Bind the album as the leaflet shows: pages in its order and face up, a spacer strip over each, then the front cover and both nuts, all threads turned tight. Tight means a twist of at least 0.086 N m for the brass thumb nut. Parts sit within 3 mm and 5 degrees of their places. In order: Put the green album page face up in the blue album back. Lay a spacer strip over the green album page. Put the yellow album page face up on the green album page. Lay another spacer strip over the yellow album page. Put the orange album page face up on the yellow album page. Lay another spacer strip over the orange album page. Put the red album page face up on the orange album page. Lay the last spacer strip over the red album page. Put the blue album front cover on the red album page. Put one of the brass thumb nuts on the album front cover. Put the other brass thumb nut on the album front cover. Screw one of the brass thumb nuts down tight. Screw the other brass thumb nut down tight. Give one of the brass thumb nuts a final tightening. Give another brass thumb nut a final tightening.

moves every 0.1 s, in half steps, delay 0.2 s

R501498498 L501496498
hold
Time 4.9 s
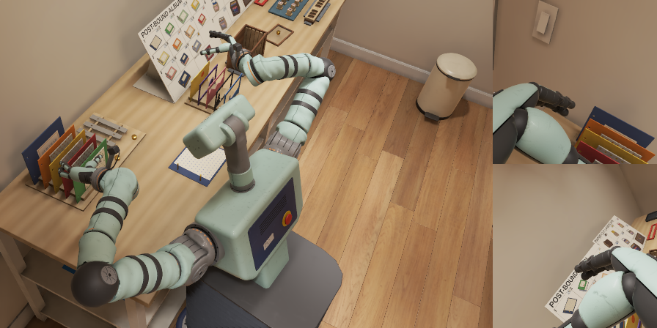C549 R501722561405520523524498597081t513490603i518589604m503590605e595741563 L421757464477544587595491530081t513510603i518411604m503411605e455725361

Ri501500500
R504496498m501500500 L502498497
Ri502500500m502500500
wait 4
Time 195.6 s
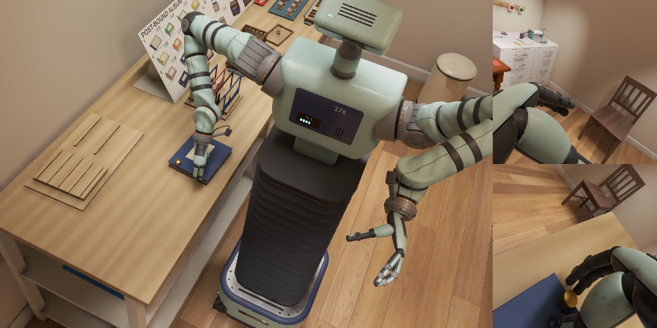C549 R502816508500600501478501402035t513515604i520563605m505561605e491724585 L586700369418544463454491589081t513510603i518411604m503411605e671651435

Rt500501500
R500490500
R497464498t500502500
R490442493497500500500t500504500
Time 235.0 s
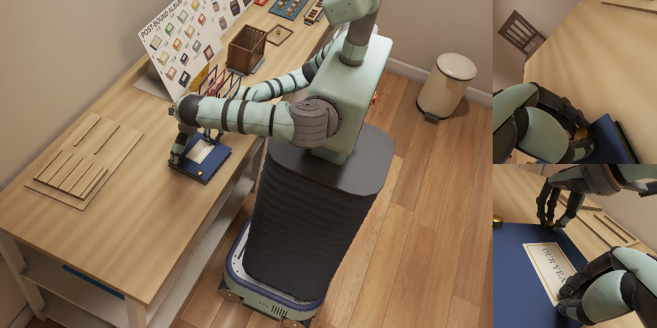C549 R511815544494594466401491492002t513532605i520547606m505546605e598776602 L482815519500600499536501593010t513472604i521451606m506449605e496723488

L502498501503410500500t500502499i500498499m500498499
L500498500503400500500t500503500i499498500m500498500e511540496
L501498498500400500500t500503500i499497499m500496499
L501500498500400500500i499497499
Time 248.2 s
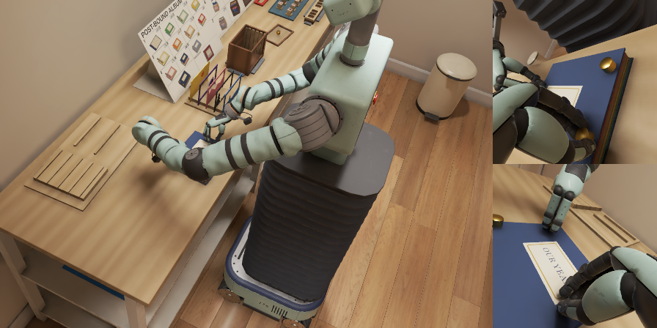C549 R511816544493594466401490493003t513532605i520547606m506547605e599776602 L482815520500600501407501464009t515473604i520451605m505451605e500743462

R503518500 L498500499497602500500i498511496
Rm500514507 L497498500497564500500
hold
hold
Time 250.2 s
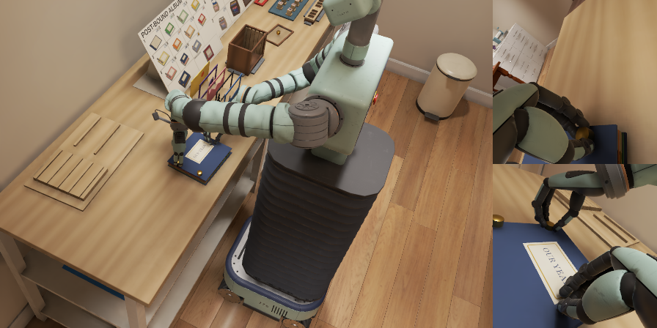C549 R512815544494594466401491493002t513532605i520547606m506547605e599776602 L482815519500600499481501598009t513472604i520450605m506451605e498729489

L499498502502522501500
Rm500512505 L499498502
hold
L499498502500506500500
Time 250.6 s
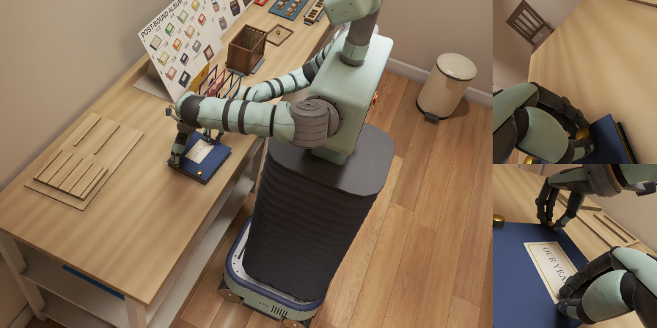C549 R512815544494594466401491493002t513532605i520547606m505548605e599776602 L482815519500600499523501597009t513472604i520450605m506451605e497725488

L499498502500546500500
Rm500511506 L499498502503580500500e488474486
L500498500501560498500
hold
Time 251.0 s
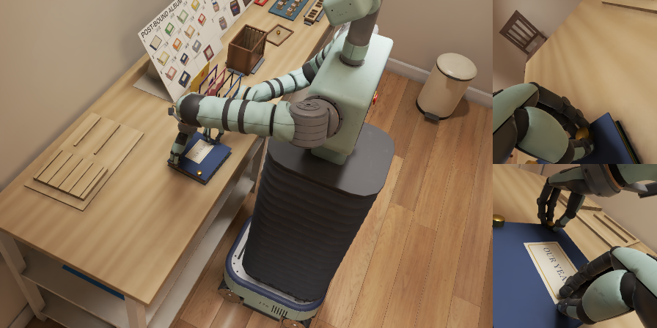C549 R511815544494594466401491493002t513532605i520547606m505548605e599776602 L482815519500600499537501593009t513472604i520450605m506451605e496723488

hold
hold
hold
Rm501511506 Lt500490497i499506498m499505498
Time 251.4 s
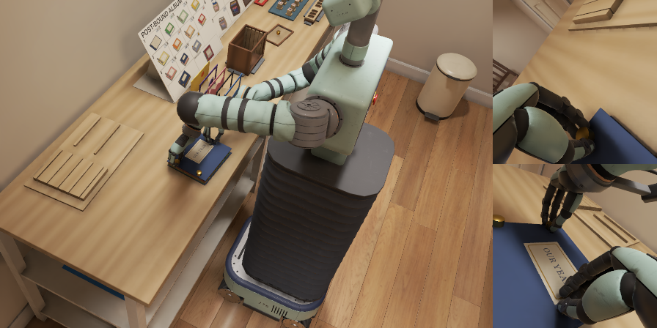C549 R511815544494594466401491493002t513532605i520547606m505547605e598776602 L482815519500600499560501580009t513472604i520450605m506451605e495720487

Lt501500500i500501500m500501500
Lt500501500i500499500m500499500
Lt500502500i500498500m501498500
L500498500t500502500i500498500m500497500
Lt500502500i500497500m500497500
Lt500505500i500494500m500493500
Lt500504500i499494500m500493500
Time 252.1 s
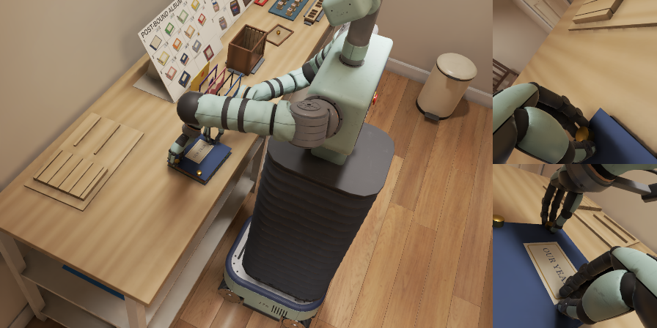C549 R511815544494594466401491493002t513532605i520547606m506547606e598776602 L482815519500600499560501580015t513475605i521447606m506448605e495720487

Rm500512505 Li499497500m500496500
hold
L500498500500476500500m500501500
Rm500511505 L498498499502432501500
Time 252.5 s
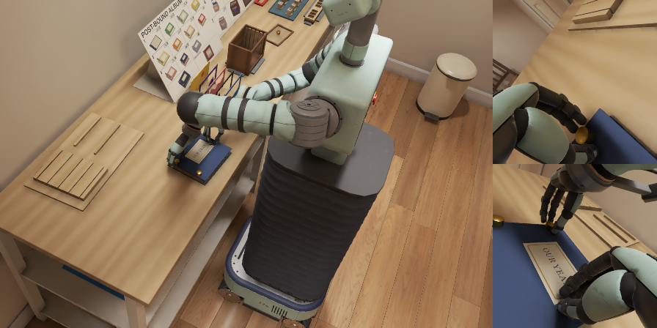C549 R511815544494594466401491493002t513532605i520547606m506547606e598776602 L482815520500600499560500580025t513479604i520442606m506442605e495720487

L498498499500400500500
L500498500500392500500
L502498501500392500500
L501498498500392500500
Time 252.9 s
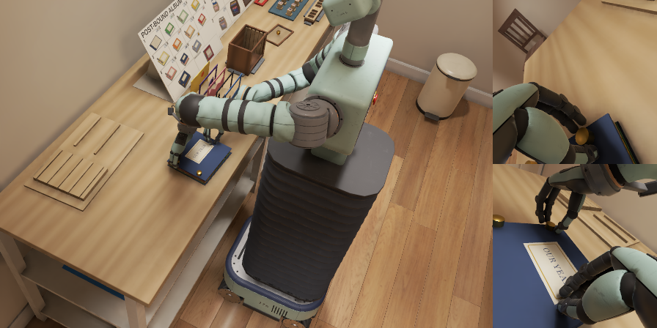C549 R511815544494594466401491493002t513532605i520547606m505547605e598776602 L482815519500600500519500598024t513479604i520443605m506442605e497725488

L500500497500392500500e509540484
L498500499500394500500
L500500497502394501500
L500498497502394501500
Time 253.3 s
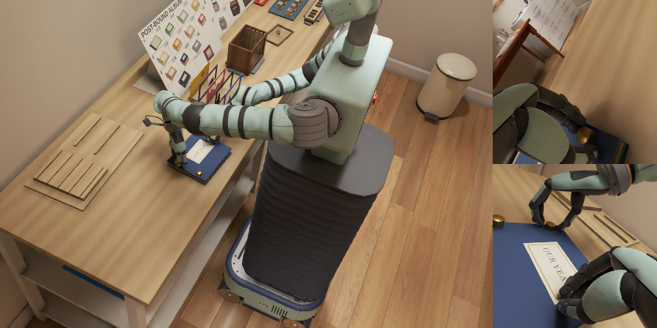C549 R511815544494594466401491493002t513532605i520547606m505547605e599776602 L482815520500600499431501572024t513479604i520443605m506442605e499735486

L500498497503392500500
L498500499502392501500
L498500499502392501500
L500500500502394501500e532548393
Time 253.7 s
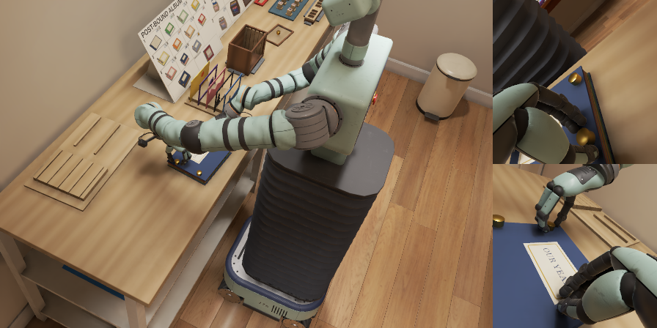C549 R511815544494594466401491493002t513532605i520547606m505547605e599776602 L482815520500600500400500508024t513479604i520443605m506443605e499739475

Rm500510505 L500498500502392501500
L498498499503392502500i501500500
L500498500503416502500
L500498500504460501500
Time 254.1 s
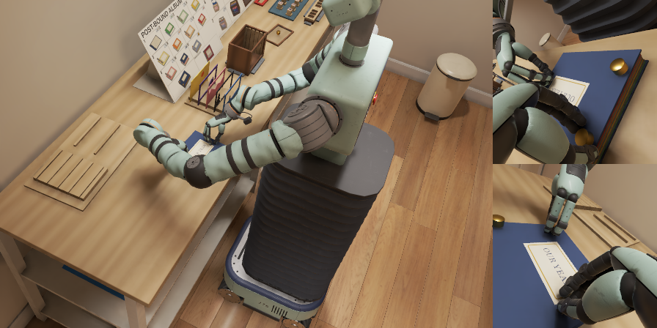C549 R511815544494594466401491493002t513532605i520547606m505547605e598776602 L482815520501600499427500432024t513479604i520443605m506443605e504748452

hold
L500498503
Rm501510505
hold
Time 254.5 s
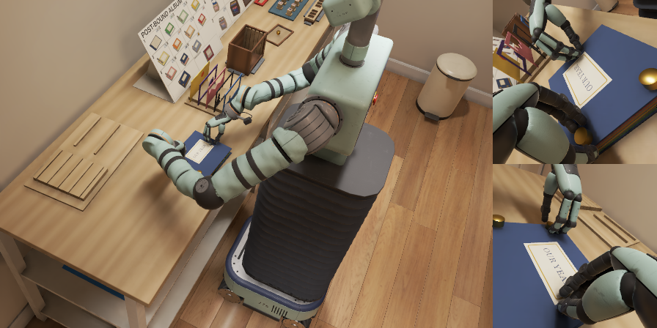C549 R511815544494594467401491493002t513532605i520547606m505547605e598776602 L482815519501600501458501409024t513479604i520443605m506443605e510753442

hold
L500498503499500502500
L498498503t500497500i499503500m500503500
Lt500495500i499506500m500505500
Lm500505500
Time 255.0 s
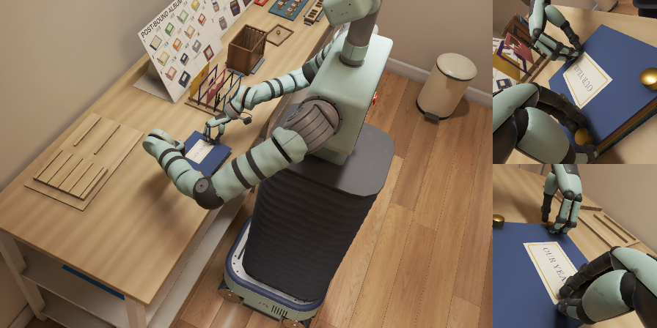C549 R511815544494594467401491493002t513532605i520547606m506547605e598776602 L482815520500600500458500409024t513479604i520443605m506443605e510753443

Lt499496500i500506500m500506500
Rm500510505 Lt499496500i500506500m500506500
Lt500501500i500501500m500506500
hold
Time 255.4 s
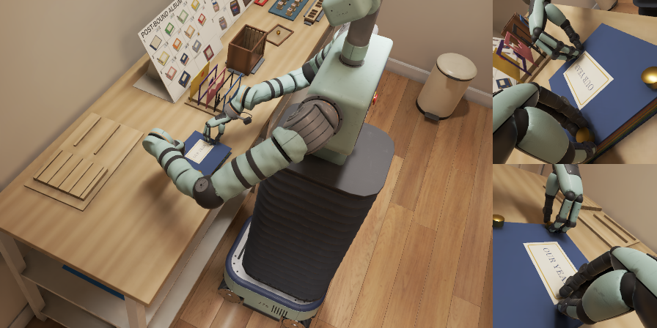C549 R511815544494594467401491493002t513532605i520547606m506547605e598776602 L482815520500600500458500409015t513475605i520448606m506448606e510753443

Lt501490497i499506498m499504498
Lt502481494i498511497m499507496
Lt502478492i498512496m499508495
L500498500t502483494i498510496m500506496
hold
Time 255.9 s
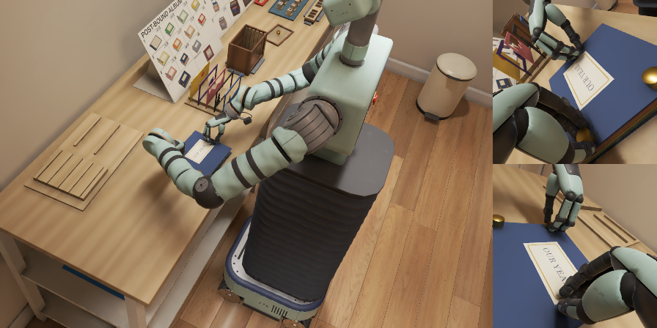C549 R511815544494594466401491493002t513532605i520547606m505547605e598776602 L482815520500600500458500409011t513474604i520450606m505452606e510753443

L500500500497508500500t502484495
L500500500497548500500
L500500500499588502500
L500500500500604500500t501483494
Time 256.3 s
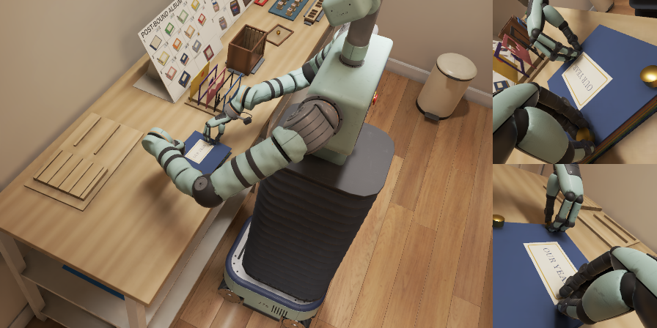C549 R511815544494594467401491493002t513532605i520547606m505547605e598776602 L482815520500600500451500413010t513474604i519450605m506452605e509752443

L500498500500602500500t500480493i499512496m499507497
R503518500 L498498499499564502500t499478492m499508497
Lt499478491i498513495m499508496
Li497514495
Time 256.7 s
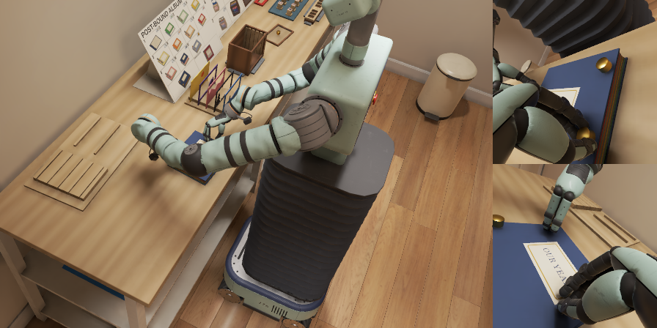C549 R511815544494594466401491493002t513532605i520547606m505547605e598776602 L482815520500600501406500467009t515473604i520450606m505453604e500744461

Lt498479491
L500498500500508500500
R504518501 L500500500500548500500
L500500500499582502500
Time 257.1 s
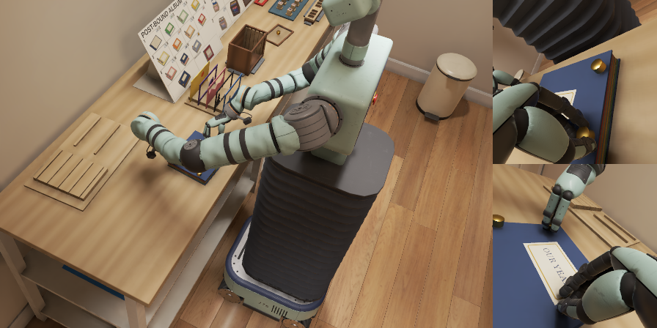C549 R511815544494594466401491493002t513532605i520547606m505547605e598776602 L482815520500600501404500473008t515472604i520449606m504453605e499742465

L500498500499560502500
Lt497479491i498513495
hold
hold
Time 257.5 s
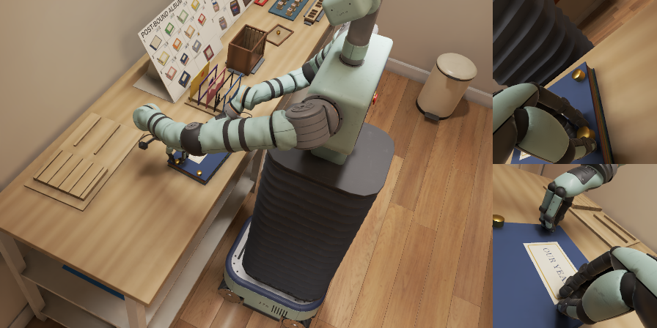C549 R511815544494594466401490492002t513532605i520547606m505547605e598776602 L482815520500600501401500511008t515472604i519449606m504454604e499739475

hold
L500500500499548502500t496479491i498515494
L498500499500586500500
L497500500500562500500
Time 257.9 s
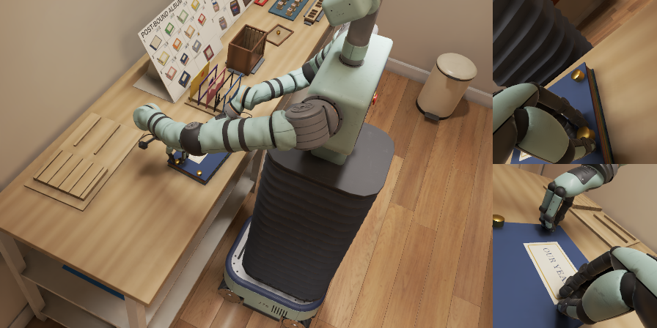C549 R511815544494594466401490493002t513532605i520547606m505547605e599776602 L482815520500600501401500517008t514472604i519449606m504454604e498739476

Li499514495m501507497
hold
L498498499502502501500
hold
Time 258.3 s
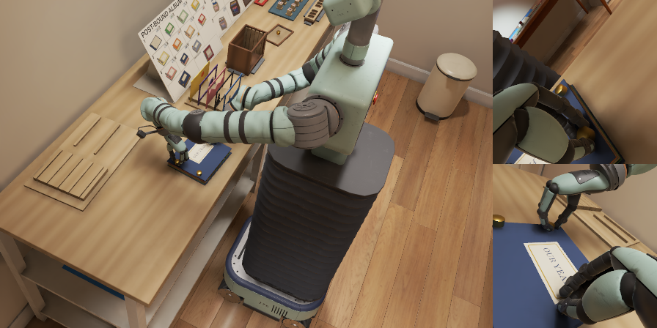C549 R511815544493594466401490493002t513532605i520547606m505548605e598776602 L482815520500600500414500551008t513472604i521450606m505453605e499736484

L497500498t502480492i496516494m500509496
Lt510483494i496514495m499509495
Rm500508505 Lm499508496
Rm500507505 L497498500i496511496
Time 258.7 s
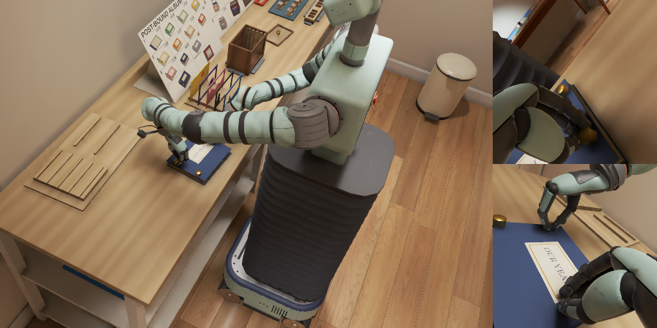C549 R511815544493594466401490493003t513532605i520547606m506549606e598776602 L482815520500600501414500551000t505459598i521453605m506456604e499735484

Rm500506505
L497500500i497511496m499511495
Rm500506504 Lt509492497i498512495
Li498511495m500511494
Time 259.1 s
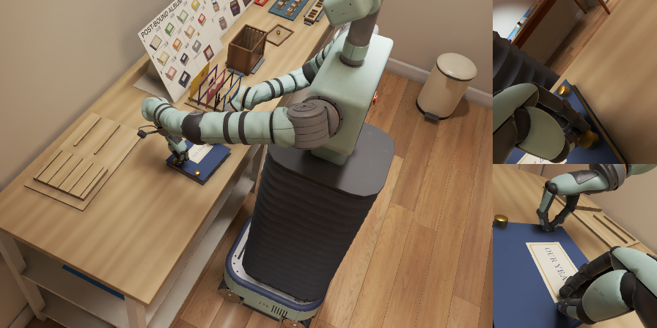C549 R511815544493594466401490493002t513532605i520547606m506548606e598776602 L482815520500600501414499551000t506457599i519455605m505454605e499735484

Rm500505504 Lt508502501i499503498m502505496
Lt505515505i501491501m502493499
Rm500505503 Lt506524506i501488501m501488500
Lt505527506i501487500m500488500
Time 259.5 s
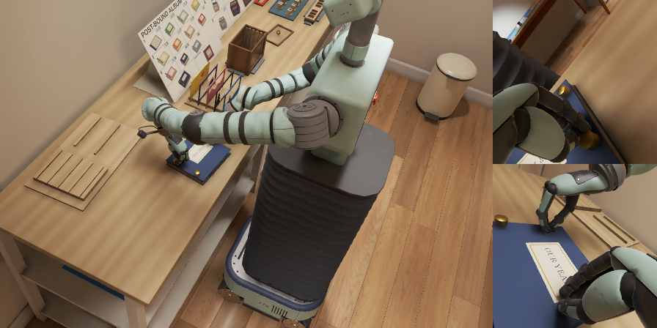C549 R511815544493594466401490493002t513532605i520547606m506548607e598776602 L483815520500600501414499552000t506457599i520455605m505453606e499735483

Rm499504503 L496500499t505530506i499490500
Rm499502502 Lt508530505
Rm499499501 Lt509529503
Rm499498500 Lt510529502
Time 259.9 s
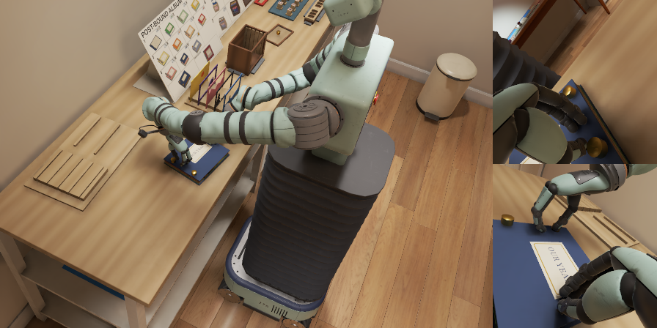C549 R511815544493594466401490492004t513532605i520547606m506552608e598776602 L483815520500600501414499552016t508469601i520441605m505440605e499735483

Rm498495500 Lt510527501
Rm498492499 Lt510524501
Rm498490498 Lt511522501
Rm498488497
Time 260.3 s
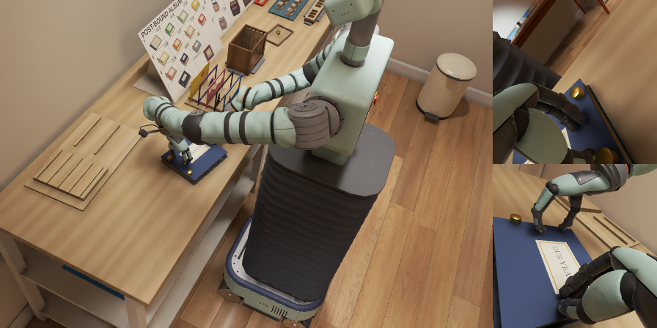C549 R511815543492594466401489492006t513532605i520547606m507556609e598776602 L483815520500600501415499552030t511482603i520440606m505440605e499735483

Rm498487496
Rm497485495 Lt512518500
Rm498485495 L487500497498496499500t512517500
Rm498485495 L481480495498488499500t512516500
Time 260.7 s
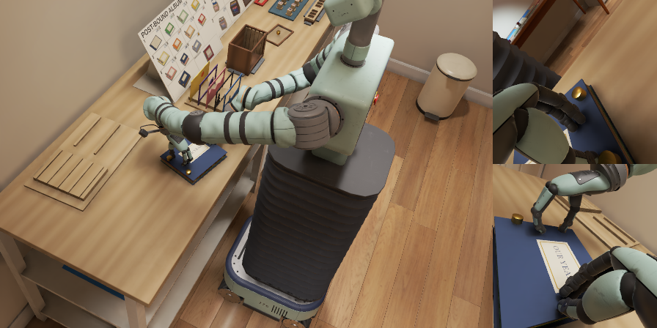C549 R511815544492594466401489492005t513532605i520547606m506554608e598776602 L483815520500600501415499552032t511484604i520440606m505440605e499735483

Rm499486495 L478466496498474499500t513514500
Rm499491497 L481472495498450499500t514510500
R504514498t498498500m500502501 L491488498498432499500t499493500
R502514497t496497501m501507503 L494494498500426500500t492485500
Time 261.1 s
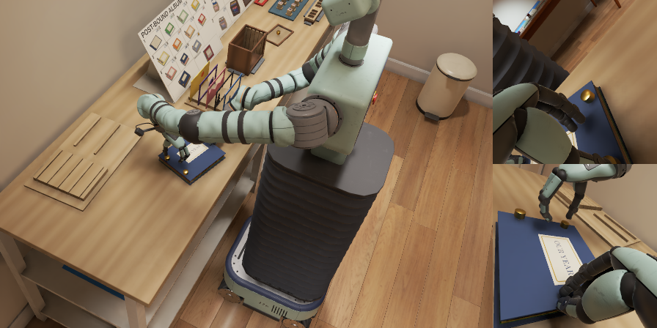C549 R511816545494594466401491492000t515534604i520547606m504539602e599776602 L480810520500600500408500540045t521498605i520440606m505440605e497733482

R501516496m501508503 L491496498500424500500t491485500
Rt495495501m501506502 L492496501500424500500t494490499
R500518497m501507502 L492496501503426500500
Rt494493501m501508503 L493496500503426500500
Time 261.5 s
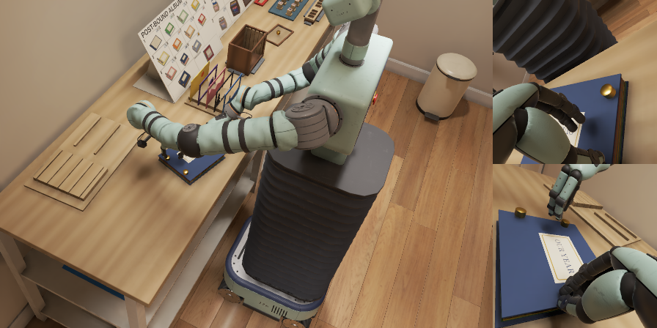C549 R512816544495594466401492493000t515535604i520547606m505541603e599776603 L479809520500600499401500484033t514485605i520440606m505440605e497736472

L491496498501426498500
Rt493492502m501509504 L490496500503426500500e525532434
Rt493491502m501510505 L492496501502430501500e529532439
Rt497498501i500498499m500505503 L494496501502440501500
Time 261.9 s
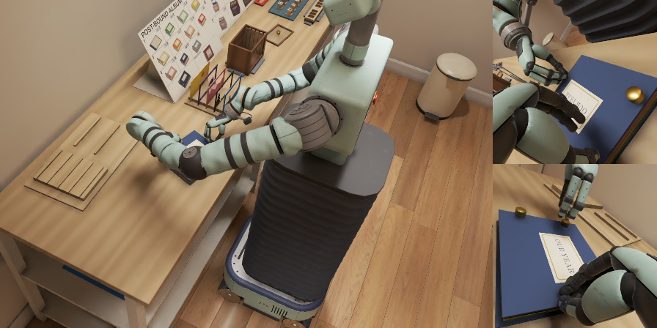C549 R512816544495594466401492493000t515535603i520547606m505542602e599776602 L477809521501600499425500434030t513482604i520440606m505440605e499741457

Rt498503499i500496498m500502502 L496496502503454500500
Rt498504498i499496498m500501501 L499498502501476498500
Rt499505498
Rt499506498i499497499m500500501 L497498500
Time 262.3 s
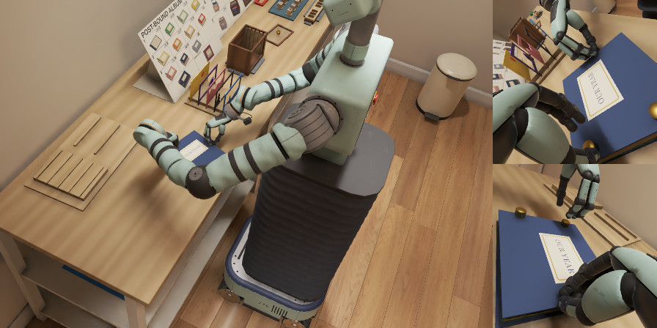C549 R512816544494594466401491493000t515535603i520544605m505542602e598776602 L476808521501600500458500409030t513482604i520440606m505440605e505746446

Rt499507498 L497498500
R498510496 L494498501
R494492495500500500500 L481498508
R480476493498502503500 L471496515500502503500
